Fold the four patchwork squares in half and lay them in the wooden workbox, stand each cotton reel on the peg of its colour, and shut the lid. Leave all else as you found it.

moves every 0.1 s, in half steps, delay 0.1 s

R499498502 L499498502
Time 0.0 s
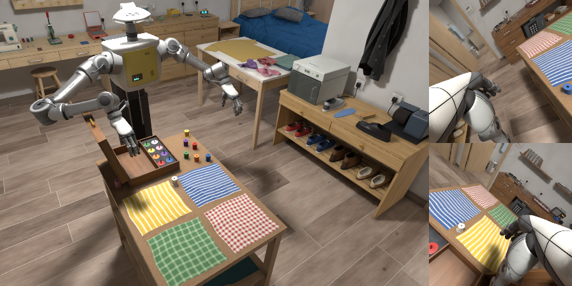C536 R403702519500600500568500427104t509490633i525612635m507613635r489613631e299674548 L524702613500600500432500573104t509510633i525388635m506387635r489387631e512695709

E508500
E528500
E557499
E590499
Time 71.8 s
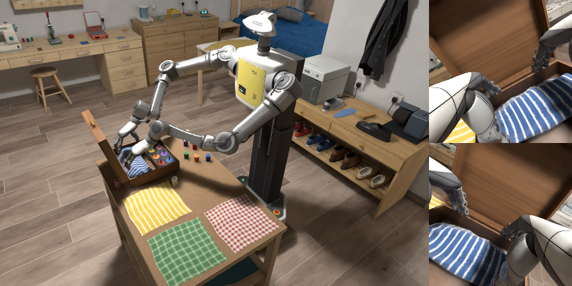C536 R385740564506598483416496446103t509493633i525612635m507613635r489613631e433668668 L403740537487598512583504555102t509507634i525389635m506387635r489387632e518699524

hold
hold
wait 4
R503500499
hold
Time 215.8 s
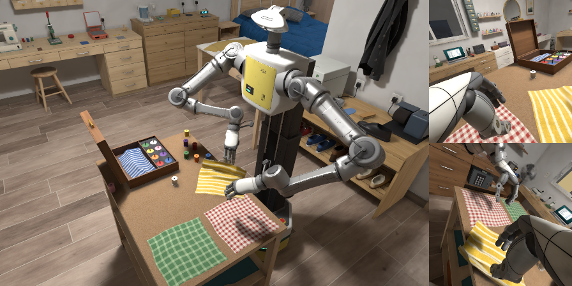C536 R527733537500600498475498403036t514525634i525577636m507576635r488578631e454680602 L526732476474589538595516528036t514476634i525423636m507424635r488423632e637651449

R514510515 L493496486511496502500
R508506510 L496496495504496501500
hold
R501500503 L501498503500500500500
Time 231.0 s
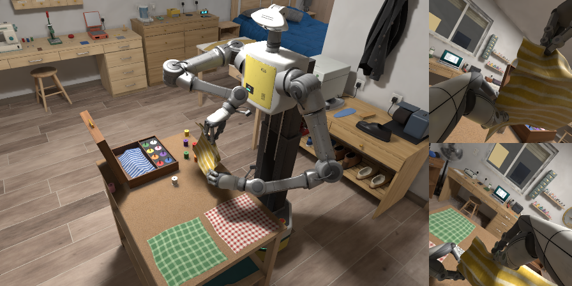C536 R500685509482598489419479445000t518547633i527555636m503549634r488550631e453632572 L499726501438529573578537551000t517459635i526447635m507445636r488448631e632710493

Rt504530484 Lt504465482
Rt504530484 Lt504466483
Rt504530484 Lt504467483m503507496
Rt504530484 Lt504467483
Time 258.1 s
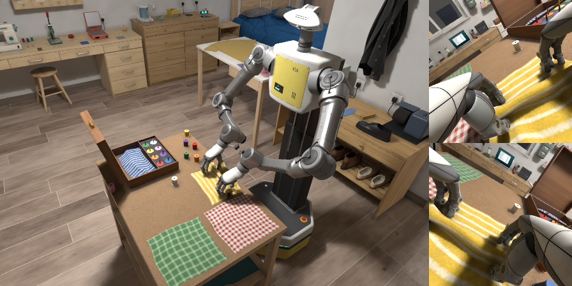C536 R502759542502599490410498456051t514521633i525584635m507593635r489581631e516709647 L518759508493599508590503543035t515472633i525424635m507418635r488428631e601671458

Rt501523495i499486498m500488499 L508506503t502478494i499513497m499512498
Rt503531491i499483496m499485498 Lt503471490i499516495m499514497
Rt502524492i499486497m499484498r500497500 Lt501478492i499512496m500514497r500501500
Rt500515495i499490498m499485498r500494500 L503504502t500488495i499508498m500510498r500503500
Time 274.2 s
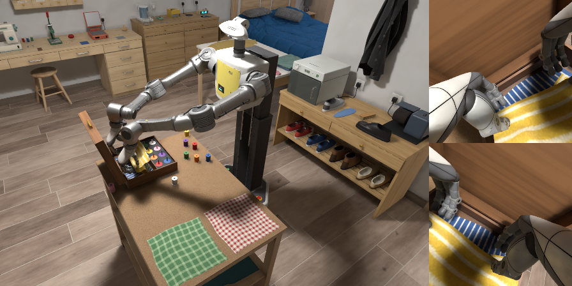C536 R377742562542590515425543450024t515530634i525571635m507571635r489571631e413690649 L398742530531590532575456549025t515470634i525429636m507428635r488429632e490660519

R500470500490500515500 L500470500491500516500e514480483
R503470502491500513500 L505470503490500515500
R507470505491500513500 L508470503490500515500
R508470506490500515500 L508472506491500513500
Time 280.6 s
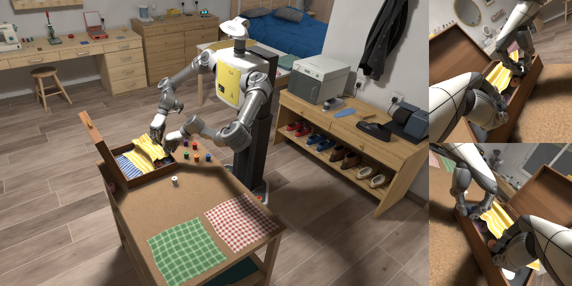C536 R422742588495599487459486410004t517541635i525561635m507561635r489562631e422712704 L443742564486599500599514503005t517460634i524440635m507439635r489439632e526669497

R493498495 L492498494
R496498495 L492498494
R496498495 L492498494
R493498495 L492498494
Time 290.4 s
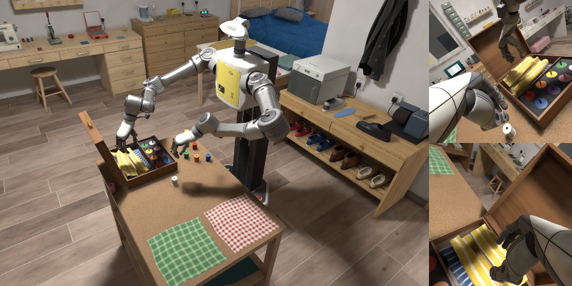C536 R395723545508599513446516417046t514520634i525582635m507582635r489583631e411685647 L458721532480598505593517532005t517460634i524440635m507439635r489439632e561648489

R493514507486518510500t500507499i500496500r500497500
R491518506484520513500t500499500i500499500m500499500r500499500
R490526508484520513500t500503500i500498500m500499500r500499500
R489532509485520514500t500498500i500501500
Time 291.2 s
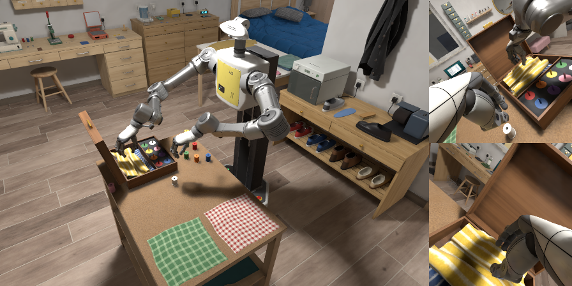C536 R389734545492599493425490435035t514525634i525577636m507576635r489577631e416699654 L458721532480598505593517532005t517460634i524440635m507439635r489439632e561648489

R493548503494510508500
R498542503497506505500
R499530504
R501522503
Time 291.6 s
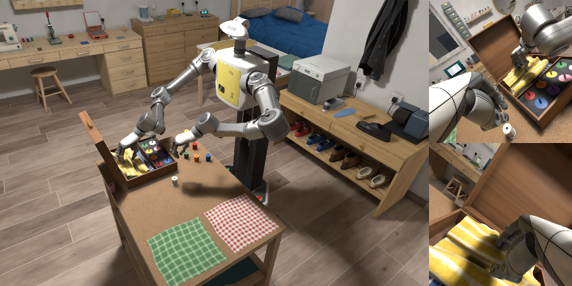C536 R388745545486598490420482442035t514525634i525577635m507576635r489578631e420706654 L458721532480598505593517532005t517460634i524440635m507439635r489439632e561648489

hold
R501502503
hold
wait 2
R501500503501500498500
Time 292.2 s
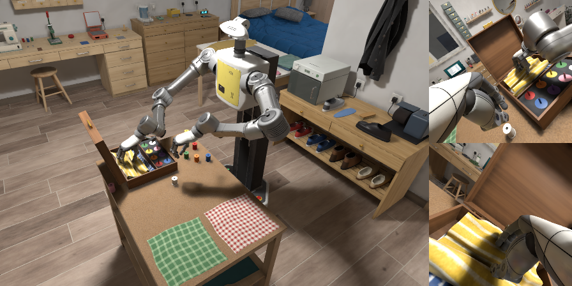C536 R388748545486598489420482443035t514525634i525577635m507576635r489578631e421708655 L458721532480598505593517532005t517460634i524440635m507439635r489439632e561648489

R499502502502500497500
R500504500505500493500
R500506500506500492500
R499508502506500492500
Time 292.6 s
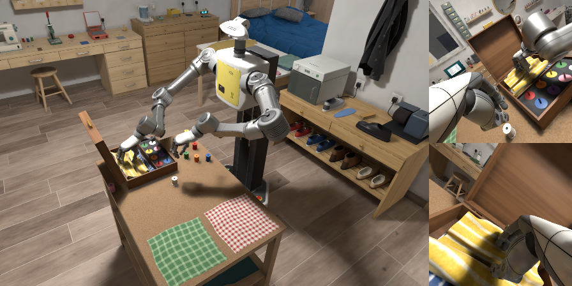C536 R387749545488599491420485443035t514525634i525577635m507576635r489578631e421707654 L458721532480598505593517532005t517460634i524440635m507439635r489439632e561648489

R499508502505500493500
R499504502505500493500
R499502502503500495500
R499500502
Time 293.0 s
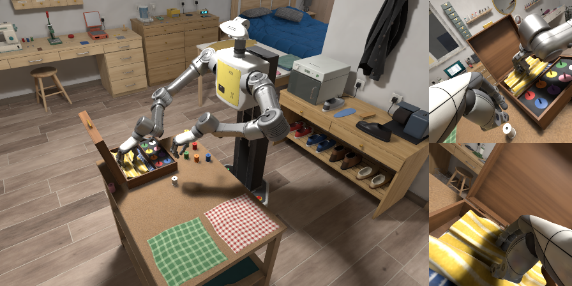C536 R388751545493600495419491442035t514525634i525577635m507576635r489578631e421706651 L458721532480598505593517532005t517460634i524440635m507439635r489439632e561648489

hold
R501498503
hold
R501498503501500498500t500501500i500499500m500499500r500499500
R497498501503500495500t501504500i500496500m500495500r500495500
R496498499506500492500
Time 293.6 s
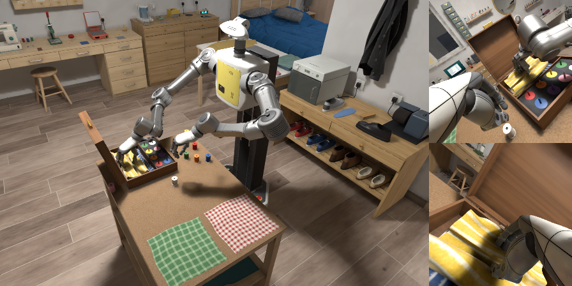C536 R387751545495600496419494442035t514525634i525577635m507576635r489578631e421705651 L458721532480598505593517532005t517460634i524440635m507439635r489439632e561648489

R496498499507500490500i500495500m500495500r500495500
R496500499507500490500t500503500i500496500m500495500r500495500
R496500499506500492500i500496500m500496500
R496500499505500493500t500503500i500495500m500496500r500495500 L501498503
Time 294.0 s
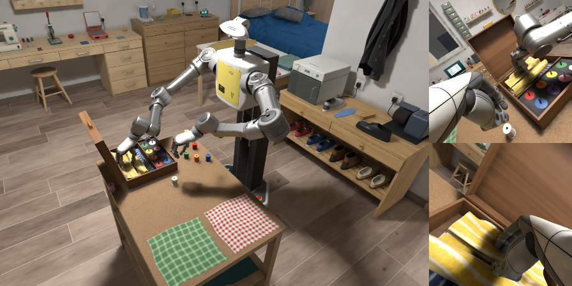C536 R387751544501600501419501442025t515529634i525571635m507568635r489571631e421703648 L458721532480598504593517532005t517460634i524440635m507439635r489439632e561648489

R497500501t500503500i500495500m500496500r500495500
R497502501t501503500i500495500m500496501
R496500502t501504500i500495500m500496501r500495500
R497500501i500495500m500496500r500495500
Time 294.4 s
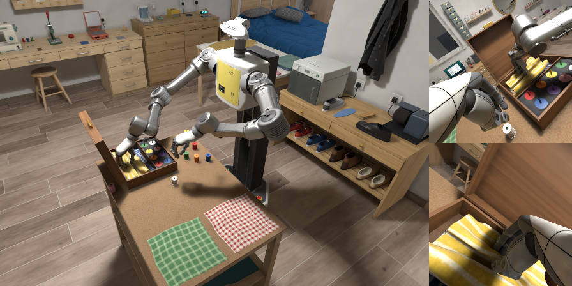C536 R386751544504600503419505442015t516532634i525565635m507562635r489565631e421702646 L458721532480598505593517532005t517460634i524440635m507439635r489439632e561648489

R497498501t501504500i500495500m500495500r500495500
R497498501t501504500i500495500m500495500r500495500
Rt501506500i500494500m500494500r500495500
Rt501506500i500494500m500493499r500495500
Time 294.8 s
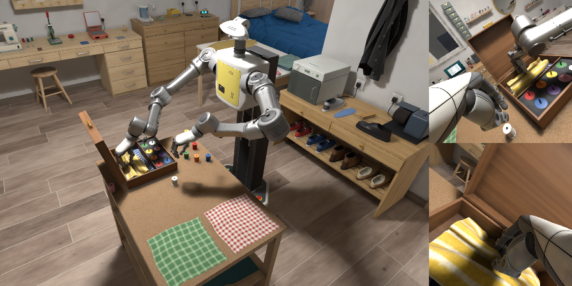C536 R385752544504600503419505442009t516534635i525560636m507558636r489559631e421701646 L458721532480598505593517532005t517460634i524440635m507439635r489439632e561648489

Rt501503499i500494499r500495500
Rt501509498i499495498m499496498r500496500
Rt502520493i497489496m499494497
Rt504532487i496484493m499491495
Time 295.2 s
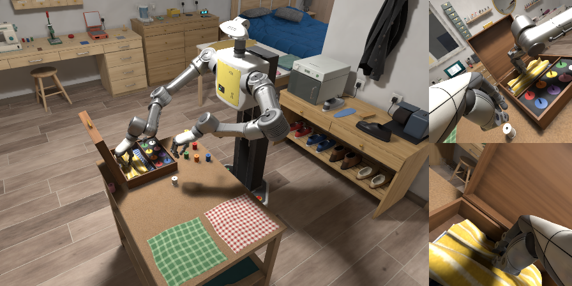C536 R385752544504600503419505442000t516537634i525554635m507552636r489554631e421701645 L458721532480598505593517532005t517460634i524440635m507439635r489439632e561648489

Rt504534484i495481491m499490494
Rt504535484m499489494
Rt504535484
Rt504534484
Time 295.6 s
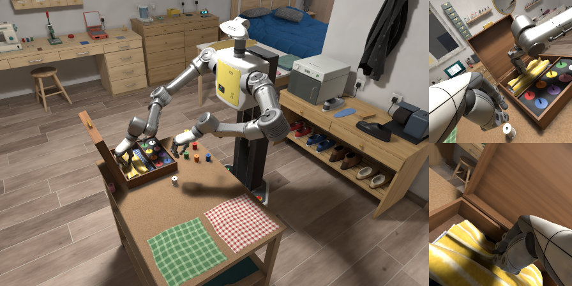C536 R385752544504600503419505442000t517540634i525553635m504552635r489552631e421701645 L458721532480598505593517532005t517460634i524440635m507439635r489439632e561648489

Rt504533484
Rt504533484
R501494503t504533484
R502488504t504533484
R502478504t504533484e492486497
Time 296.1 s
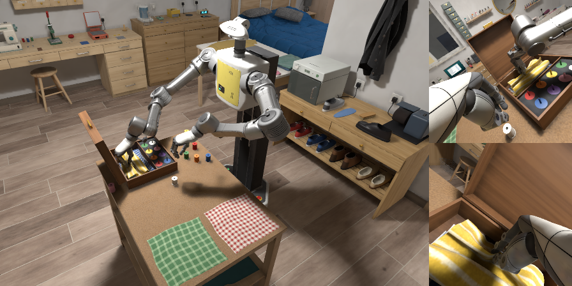C536 R385751544504600503419505442000t517541634i526553635m503552635r489550631e421701645 L458721532480598505593517532005t517460634i524440635m507439635r489439632e561648489

R503472502501500503500t504533484
R505464503t504533484
R507460505498500503500t504533484
R505454506t504533484
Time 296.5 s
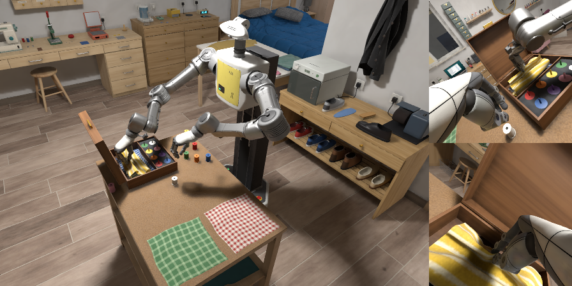C536 R386746544503600503419504442000t517541634i526553635m503552635r489550631e419699646 L458721532480598505593517532005t517460634i524440635m507439635r489439632e561648489

R505454506497500505500t504533484
R505454506495500507500t504533484
R507454507495500507500t504533484
R507454507497500505500t504533484
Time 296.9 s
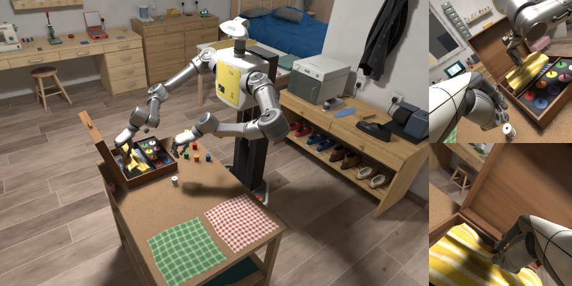C536 R387736544499600500419499442000t517541634i526553635m503551635r489550631e417697648 L458721532480598505593517532005t517460634i524440635m507439635r489439632e561648489

R505454506497500505500t504533484e489482502
R505458503497500505500t504533484
R502462504t504533484
R502470504499500502500t504533484
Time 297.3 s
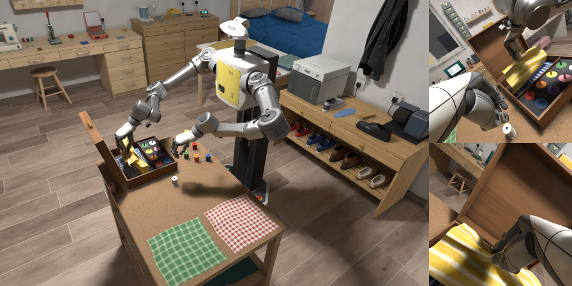C536 R388727545495600497419494442000t517541634i526553635m503551635r489550631e415694649 L458721532480598505593517532005t517460634i524440635m507439635r489439632e561648489

R502478504t504533484
R502486504t504533484
Rt504533484
R501496503t504533484
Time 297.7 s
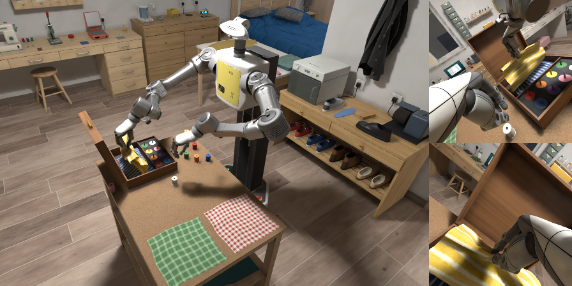C536 R388723545495600497419494442000t517541634i526553635m503551635r489550631e414693649 L458721532480598505593517532005t517460634i524440635m507439635r489439632e561648489

Rt504533484
Rt504533484
R501494503497500501500t504533484
R501488503t504533484
R499480502499500502500t504533484
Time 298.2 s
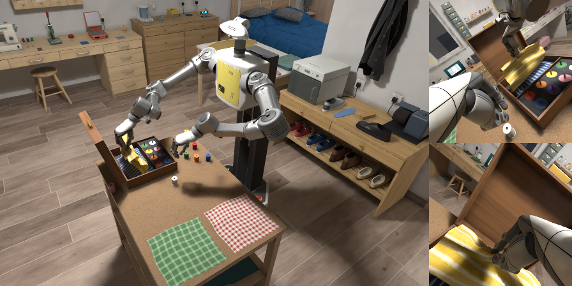C536 R388723545494600496419493442000t517541634i526553635m503551635r489550631e414693650 L458721532480598505593517532005t517460634i524440635m507439635r489439632e561648489

R499472502499500502500t504533484
R497462501498500503500t504533484
R497456501t504533484
R497456501498498503500t504533484
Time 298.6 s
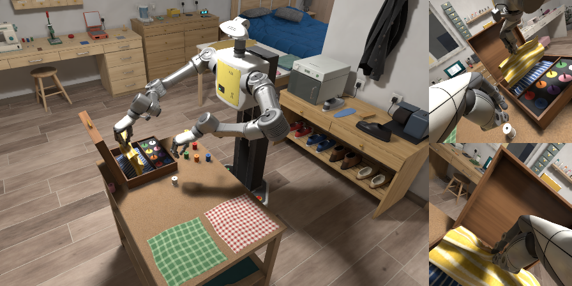C536 R387718545493600495419492442000t517541634i526553635m503551635r489550631e413691649 L458721532480598505593517532005t517460634i524440635m507439635r489439632e561648489

R499462502t504533484
R499470502497500501500t504533484
R499476502497500501500t504533484e494484498
R499484502t504533484
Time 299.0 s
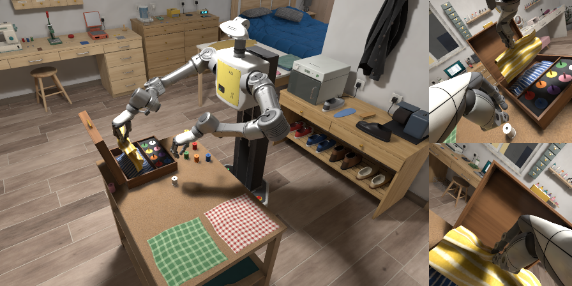C536 R386709544492599494419490442000t517541634i526553635m503551635r489550631e412687648 L458721532480598505593517532005t517460634i524440635m507439635r489439632e561648489

Rt504533484
Rt504533484
Rt504533484
Rt504533484
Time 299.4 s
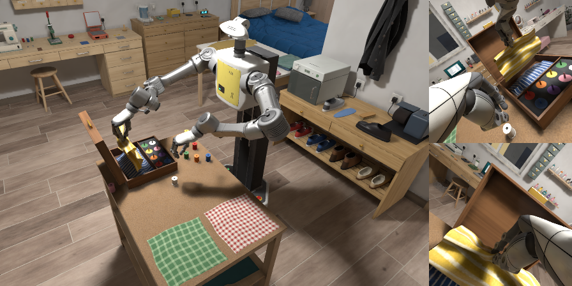C536 R386708544491599493419489442000t517541634i526553635m503551635r489550631e411686649 L458721532480598505593517532005t517460634i524440635m507439635r489439632e561648489

Rt504533484
Rt504533484
Rt504533484
Rt504533484
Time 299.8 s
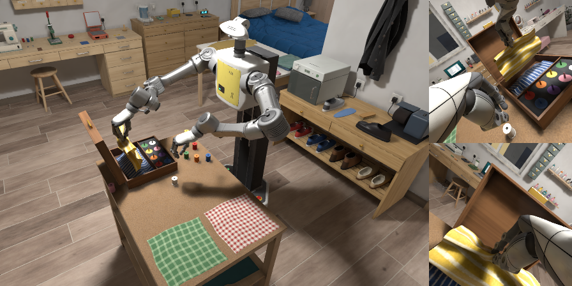C536 R386708544491599493419489442000t517541634i526553635m503551635r489550631e411686649 L458721532480598505593517532005t517460634i524440635m507439635r489439632e561648489

Rt504533484
Rt504533484
Rt504533484
Rt504533484
Rt504533484
R501502503499502502500t504533484
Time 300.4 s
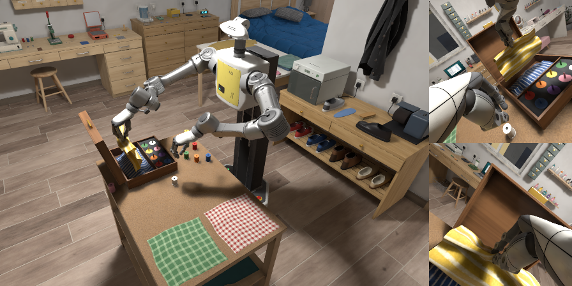C536 R386708544491599493419489442000t517541634i526553635m503551635r489550631e411686649 L458721532480598505593517532005t517460634i524440635m507439635r489439632e561648489

R499506502t504533484
R497512501499504502500t504533484
R496518499499504502500t504533484
R494526498499506502500t504533484
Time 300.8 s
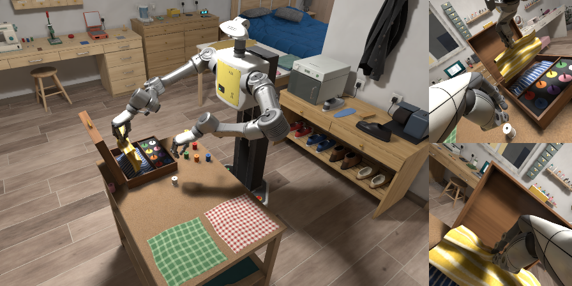C536 R386710544490599493418488443000t517541634i526553635m503551635r489550631e412687648 L458721532480598505593517532005t517460634i524440635m507439635r489439632e561648489

R492530497498506503500t504533484
R491532496498506503500t504533484
R487532494497506505500t504533484
R489532495497506505500t504533484
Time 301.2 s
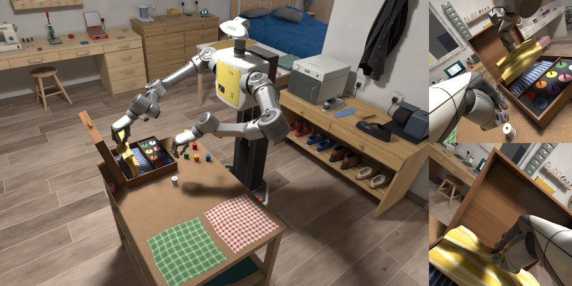C536 R384717542488599492416486447000t517541634i526553635m503551635r489550631e414690647 L458721532480598505593517532005t517460634i524440635m507439635r489439632e561648489

R489532495497506505500t504533484
R494528498497504505500t504533484
R501526503t504533484
R505520506498500503500t504533484
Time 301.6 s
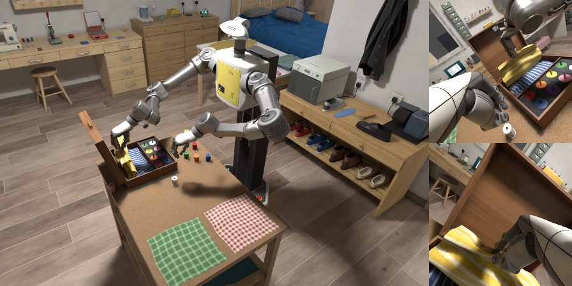C536 R382724541485598491415482450000t517541634i526553635m503551635r489550631e416694646 L458721532480598505593517532005t517460634i524440635m507439635r489439632e561648489

R507514507t504533484
R507506507499500502500t504533484
Rt504533484
R501498503t504533484
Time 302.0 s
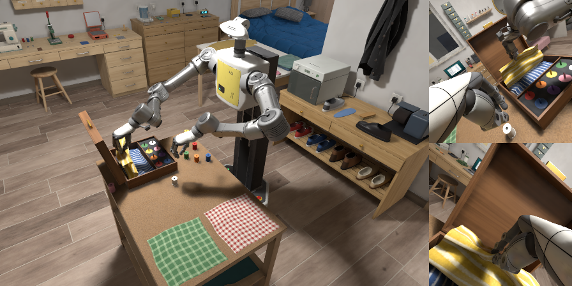C536 R383727542483598490415481450000t517541634i526553635m503551635r489550631e417696648 L458721532480598505593517532005t517460634i524440635m507439635r489439632e561648489

Rt504533484
Rt504533484
Rt504533484
R504498505t504533484
R507502507499498502500t504533484
R512506511t504533484e498504511
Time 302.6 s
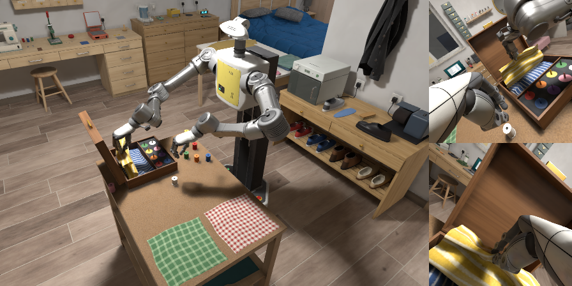C536 R383727542483598490415481450000t517541634i526553635m503551635r489550631e417697648 L458721532480598505593517532005t517460634i524440635m507439635r489439632e561648489

R517510514499496502500t504533484
R522514517499496502500t504533484
R527516521497494501500t504533484
R531514521496494502500t504533484
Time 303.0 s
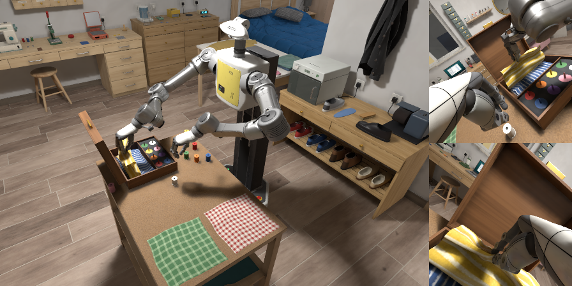C536 R385728543482598489417479449000t517541634i526553635m503551635r489550631e417699651 L458721532480598505593517532005t517460634i524440635m507439635r489439632e561648489

R532514524498494503500t504533484
R530514523498494503500t504533484
R530514523498492503500t504533484
R530512523498494503500t504533484e502514526
